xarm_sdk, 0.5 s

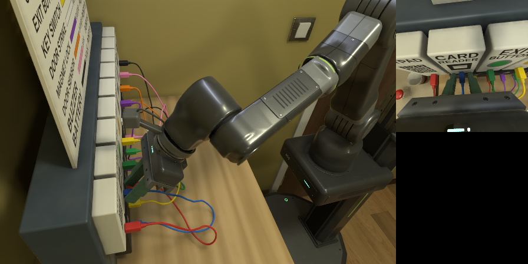R 746 161 199, 58 -4 -81, -7 -100 0, 28. Camera 746 486 643, -26 -69 -68, -96 29 7
arm.set_servo_cartesian([746.5, 160.6, 198.9, -179.9, -35.8, -4.3])
arm.set_gripper_position(214)

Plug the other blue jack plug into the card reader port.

arm.set_servo_cartesian([729.9, 157.1, 215.5, -179.9, -35.4, -4.3])
